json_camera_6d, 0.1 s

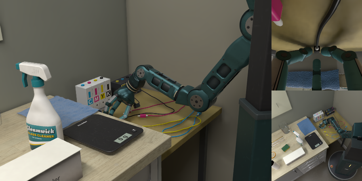R -108 118 1332, -54 82 -21, 29 -5 -95, 22, tips 0 -20 152, 17 10 152, -17 10 152. Base. Camera 607, -3 -93 -36
{"arm": {"position": [-0.108, 0.118, 1.332], "rotation": [0.788, 0.577, 0.214, 0.293, -0.046, -0.955], "gripper": 0.022, "thumb": [0.000, -0.020, 0.152], "index": [0.017, 0.010, 0.152], "middle": [-0.017, 0.010, 0.152]}, "base": [0.000, 0.000, 0.000]}

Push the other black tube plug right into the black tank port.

{"arm": {"position": [-0.108, 0.122, 1.334], "rotation": [0.788, 0.577, 0.214, 0.292, -0.045, -0.955], "gripper": 0.019, "thumb": [0.000, -0.017, 0.153], "index": [0.015, 0.009, 0.152], "middle": [-0.015, 0.009, 0.153]}, "base": [0.000, 0.000, 0.000]}
